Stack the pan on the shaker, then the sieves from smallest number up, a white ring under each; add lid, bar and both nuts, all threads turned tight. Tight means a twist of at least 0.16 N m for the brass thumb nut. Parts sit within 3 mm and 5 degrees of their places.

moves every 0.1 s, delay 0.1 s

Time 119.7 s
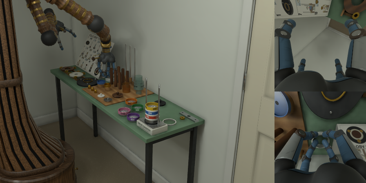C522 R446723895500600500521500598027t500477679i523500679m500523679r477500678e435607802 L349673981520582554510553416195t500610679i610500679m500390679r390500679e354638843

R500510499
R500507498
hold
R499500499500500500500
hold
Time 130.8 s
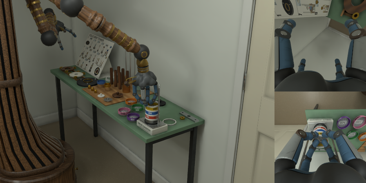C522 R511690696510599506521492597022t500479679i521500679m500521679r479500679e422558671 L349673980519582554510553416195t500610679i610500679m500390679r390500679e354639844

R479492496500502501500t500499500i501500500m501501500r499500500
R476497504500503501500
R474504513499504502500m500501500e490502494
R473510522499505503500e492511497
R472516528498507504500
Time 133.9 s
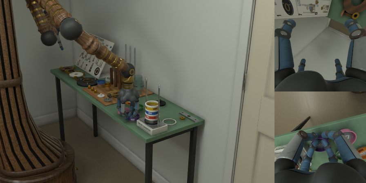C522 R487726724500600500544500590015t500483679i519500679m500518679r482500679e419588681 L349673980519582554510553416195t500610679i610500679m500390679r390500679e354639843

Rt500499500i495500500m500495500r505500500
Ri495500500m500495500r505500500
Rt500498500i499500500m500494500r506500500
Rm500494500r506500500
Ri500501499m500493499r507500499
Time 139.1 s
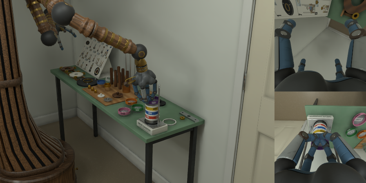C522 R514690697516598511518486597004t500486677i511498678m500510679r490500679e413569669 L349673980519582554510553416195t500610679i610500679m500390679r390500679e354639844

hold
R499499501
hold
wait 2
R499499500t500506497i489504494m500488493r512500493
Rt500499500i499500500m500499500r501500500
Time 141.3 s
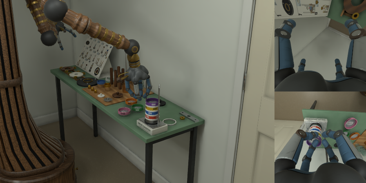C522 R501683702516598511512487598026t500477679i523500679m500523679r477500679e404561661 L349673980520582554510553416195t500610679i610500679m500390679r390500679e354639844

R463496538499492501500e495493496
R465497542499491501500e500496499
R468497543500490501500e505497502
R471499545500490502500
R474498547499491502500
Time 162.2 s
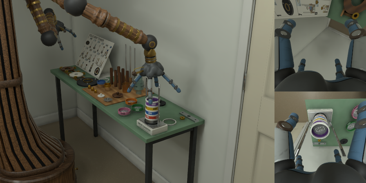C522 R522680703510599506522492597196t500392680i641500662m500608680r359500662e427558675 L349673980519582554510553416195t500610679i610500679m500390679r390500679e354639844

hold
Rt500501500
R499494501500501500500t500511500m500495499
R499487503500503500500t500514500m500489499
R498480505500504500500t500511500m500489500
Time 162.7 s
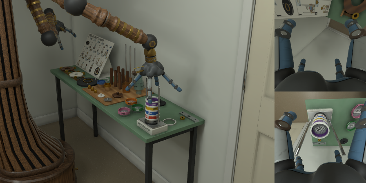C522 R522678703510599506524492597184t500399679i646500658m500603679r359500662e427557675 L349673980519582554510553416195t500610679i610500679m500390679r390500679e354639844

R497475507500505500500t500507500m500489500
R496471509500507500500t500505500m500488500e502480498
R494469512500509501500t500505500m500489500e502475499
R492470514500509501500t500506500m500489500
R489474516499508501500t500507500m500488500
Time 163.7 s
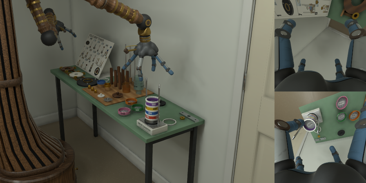C522 R513657719508600502548494588125t500422679i646500658m500567679r359500662e426538673 L349673980520582554510553416195t500610679i610500679m500390679r390500679e354639843

R486512523500501502500t500508500m500488500
R488518523500500502500t500509500m500488500
R489525523500498502500t500511500m500488500
R491528522499496501500t500512500m500487497e513518513
R492530521499495501500t500512500m500487492e514519514 Le501498499
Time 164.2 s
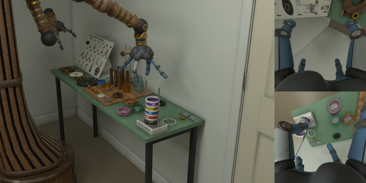C522 R507669731505600501546497589091t500438679i646500658m500548678r359500662e432544678 L349673980519582554510553416195t500610679i610500679m500390679r390500679e354638843

R492531519500495501500t500512500m500489490e512521514
R492532518500494501500t500513499m500489487
R492531516499494501500t500513494m500489491
R493532516499493501500t500512489m500489495
R493532515499493501500t500510488m500490499e510522516
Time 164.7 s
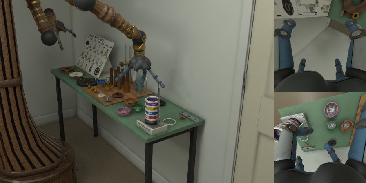C522 R504687741502600501536499593051t500459673i646500658m500529663r359500662e437557685 L349673980519582554510553416195t500610679i610500679m500390679r390500679e354638843

R493533514500493500500t500511490m500488500e510523517
R494533514500493500500t500510495m500495500e508524517
R493534513499494500500t500507498m500494500
R493533511499495500500t500505499
R494531509500495500500t500504499e497533512
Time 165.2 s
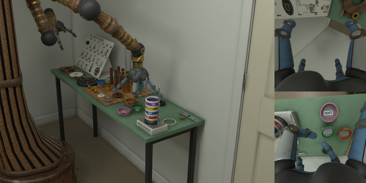C522 R501707748500600500524500597026t500473663i646500658m500519664r359500662e441570694 L349673980519582554510553416195t500610679i610500679m500390679r390500679e354639843

R495528507500497500500t500504500m500499499e493534509
R496525505500498499500t500505500
R498520503t500505500
R498516502t500505500
R498510501t500501499m500497499r496500496
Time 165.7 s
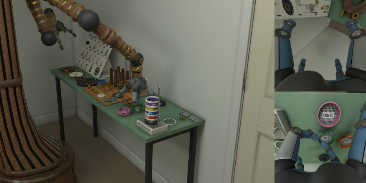C522 R500720750500600500520500598017t500481663i646500658m500517663r359500662e439583698 L349673980519582554510553416195t500610679i610500679m500390679r390500679e354639843

R499503500t500503497i497500502m500494496r498500498
Rt500501500i500500499m500500501r497500497
Ri501500499r497500497
Rt500500502m500503502r497500497
Rr497500497
hold
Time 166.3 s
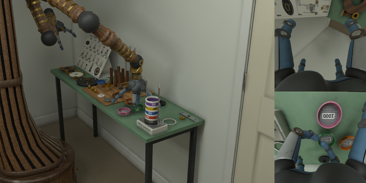C522 R500721750500600500520500598015t500482663i646500658m500517663r363500665e438583698 L349673980519582554510553416195t500610679i610500679m500390679r390500679e354639843

Rr495500496
Rr494500495
R499502501
R499509501r495500496
R498513501r495500496
R498513501r495500496
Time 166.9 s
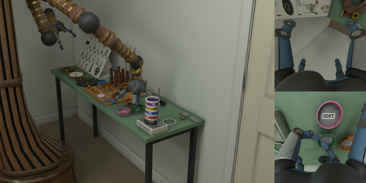C522 R500724750500600501520499598015t500482663i646500658m500517663r358500661e438586700 L349673980519582554510553416195t500610679i610500679m500390679r390500679e354639843

R499511501499500500500t500505500m500495500r497500497
R499508501
R499504500t500505500m500495500
Rt500505500m500495500
Rt500505500m500495500
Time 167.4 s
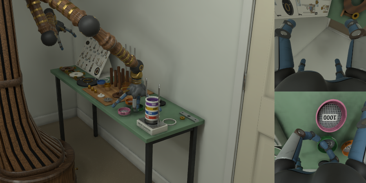C522 R500729750500600500520500598004t500488663i646500658m500512663r355500658e438589702 L349673980519582554510553416195t500610679i610500679m500390679r390500679e354639843

Rt500505500m500495500
Rt500502497i499500501m500496496r501500501
R499499501t500504495i494500505m500492492r507500506
Rt500507493i493500506m500488489
Rt500506494i492500506m500490491r508500506
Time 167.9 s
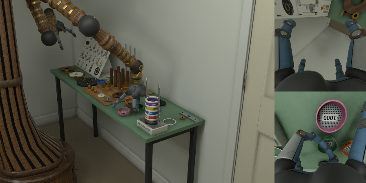C522 R500729750500600500520500598000t500491662i642500661m500509662r358500661e438589702 L349673980519582554510553416195t500610679i610500679m500390679r390500679e354639843

Rt500507495i492500506m500489492r508500506
Ri492500506r508500506
Ri492500505r508500505
Ri492500505r508500505
Ri492500505r508500505
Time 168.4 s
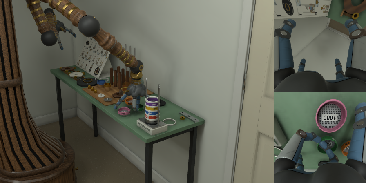C522 R500729750500600500520500598000t500492662i630500670m500509662r370500670e438589702 L349673980519582554510553416195t500610679i610500679m500390679r390500679e354639843

Ri492500505r508500505
Ri492500504r507500504
hold
hold
Ri496500501r502500501
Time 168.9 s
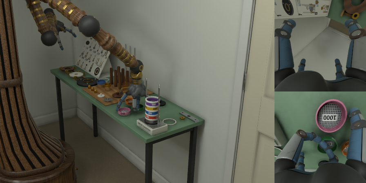C522 R500729750500600500520500598000t500492662i616500677m500509662r381500676e438589702 L349673980519582554510553416195t500610679i610500679m500390679r390500679e354639843

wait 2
R499497500
R499495500
R499492500e503494500
R499489501
R499485501
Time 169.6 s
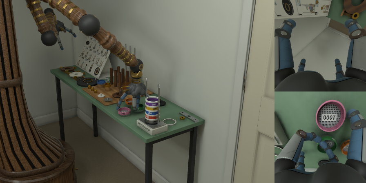C522 R500727750500600500520500598000t500492662i615500677m500509662r381500676e439587701 L349673980519582554510553416195t500610679i610500679m500390679r390500679e354638843

R498484500
R499484500
R499485501
R499489500
hold
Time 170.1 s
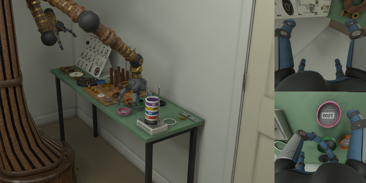C522 R500719750500600500520500598000t500492662i615500677m500509662r381500676e439582698 L349673980519582554510553416195t500610679i610500679m500390679r390500679e354638843

hold
hold
hold
hold
R499486499
R500472497e501483490
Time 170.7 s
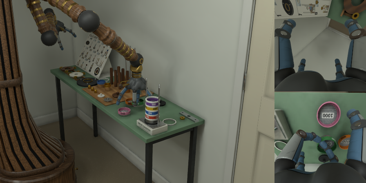C522 R500717750500600500520500598000t500492662i615500677m500509662r381500676e439581697 L349673980519582554510553416195t500610679i610500679m500390679r390500679e354639843

R501461492501502500500e501474485
R501456487501503500500e497471481
R502452481501504500500e494468478
R502450478501505500500
R501450475501506500500
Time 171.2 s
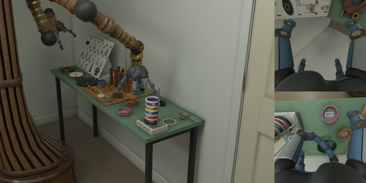C522 R501693742501600501526499596000t500492662i615500677m499509662r381500676e435564685 L349673980520582554510553416195t500610679i610500679m500390679r390500679e354639843

R499451473502507501500
R496453471502507501500e481470476
R493455469502508500500e480468477
R489458467502509499500e472473474
R485463464502510499500e468478474
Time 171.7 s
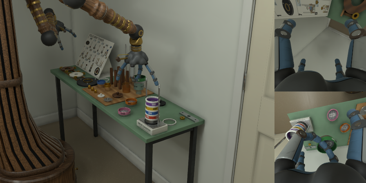C522 R498669725502600504540496591000t500492662i615500677m499509662r381500676e422547670 L349673980519582554510553416195t500610679i610500679m500390679r390500679e354639843

R482472461502512500500e465483475
R482483460503513500500e467490479
R487495460503513499500
R495506461502513499500
R505516465501514499500
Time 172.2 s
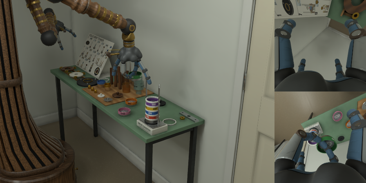C522 R491662703505600508561491579000t500492662i615500677m499509662r381500676e404543659 L349673980520582554510553416195t500610679i610500679m500390679r390500679e354639844

R514521469501514498500e498518500
R521526478501513498500
R527528487501512499500
R530527499500510499500
R531523507499507499500
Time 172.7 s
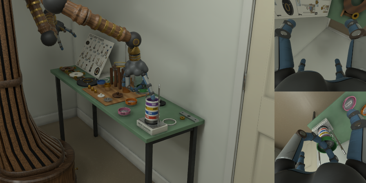C522 R504677693508599509578488562000t500492662i615500677m499509662r381500676e409556663 L349673980519582554510553416195t500610679i610500679m500390679r390500679e354639844

R526516511499504499500e527516520
R519509512499502499500e521509516
R510503508
hold
hold
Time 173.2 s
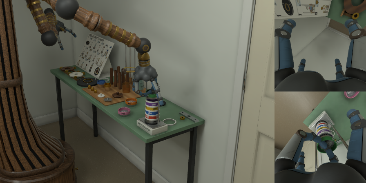C522 R513682696509599507580488558000t500492662i615500677m499509662r381500676e418561669 L349673980519582554510553416195t500610679i610500679m500390679r390500679e354639844

hold
R499498501500500499500
hold
hold
hold
hold
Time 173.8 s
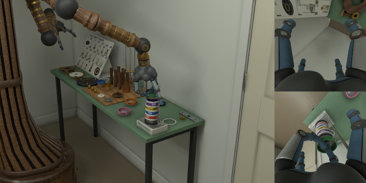C522 R513682697510599507580488558000t500492662i615500677m499509662r381500676e418561669 L349673980519582554510553416195t500610679i610500679m500390679r390500679e354639844

R499504500500499500500
R499509500500498500500
R499511501
R499511502
R499508501
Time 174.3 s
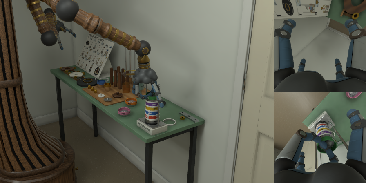C522 R514687697509599508579488560000t500492662i615500677m499509662r381500676e418565671 L349673980519582554510553416195t500610679i610500679m500390679r390500679e354639844

R499504501
R498501501
hold
hold
hold
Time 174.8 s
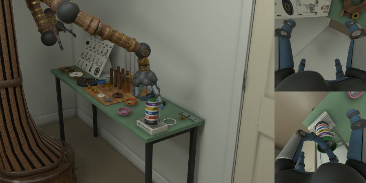C522 R513689697510599507579488560000t500492662i615500677m499509662r381500676e418566671 L349673980519582554510553416195t500610679i610500679m500390679r390500679e354639844

hold
R499500500t500503498m501494496
Rt500500501m500499500
Rt500499500m500501500
Rt500498500m500501500
Rt500498499m500502499
Rt500497500i502500499m500503500r498500499
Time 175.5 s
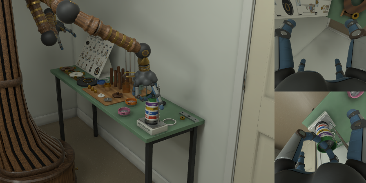C522 R514689697510599508579488560001t500489662i615500677m500510662r381500676e419566671 L349673980519582554510553416195t500610679i610500679m500390679r390500679e354639844

R498496501t500493500i513500494m500508500r488500493
R498492501t500494501i521500489m500508501r484500490
R499488500i517500490m500505501r484500489e501492499
R497486500500499500500i516500489m500501501r485500489e501490498
R486486496500498500500i511500491r488500491e491488491
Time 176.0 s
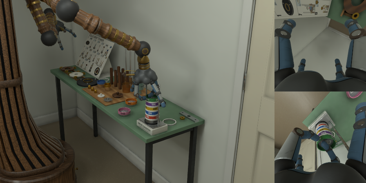C522 R513685696510599507579488560016t500483663i637500665m500518663r362500664e418563670 L349673980519582554510553416195t500610679i610500679m500390679r390500679e354639844

R473487492500497500500i508500493
R461489494500494500500i503500497r496500497
R453491501500490501500t500499500
R451495514499488501500m500501500e478488486
R454497525499486501500i505500496e486488491
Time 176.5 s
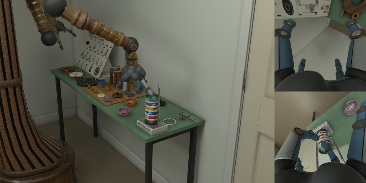C522 R492680697509599508570489571016t500482663i642500661m500518663r355500658e403555660 L349673980520582554510553416195t500610679i610500679m500390679r390500679e354639844

R459499536499486502500e494492496
R464500542499486502500e501496500
R469501546499486502500e509498504
R473501549499487502500e516501508
R476501551500488502500e519503510
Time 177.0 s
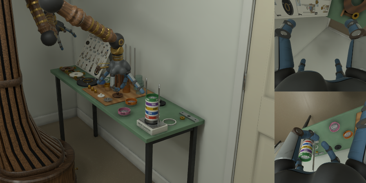C522 R474681720504600507549492587017t500482663i646500658m500519663r355500659e405552660 L349673980519582554510553416195t500610679i610500679m500390679r390500679e354639844

R478501552500488501500e522506513
R479502552499488501500e525507515
R480502552499488501500
R482502553499488501500
R483501553498488501500
